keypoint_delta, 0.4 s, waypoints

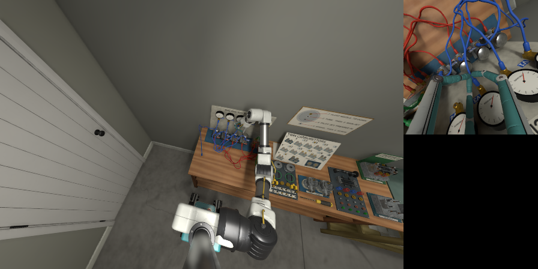R 305 950 622, -9 96 27, -16 -29 94, 2, tips 0 -6 199, 11 2 200, -5 -2 199. Base. Camera 1184, 0 86 51, 100 0 0

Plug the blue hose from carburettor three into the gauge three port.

R496503477512509485495479551t500525489i464484482m530487483 B500500500
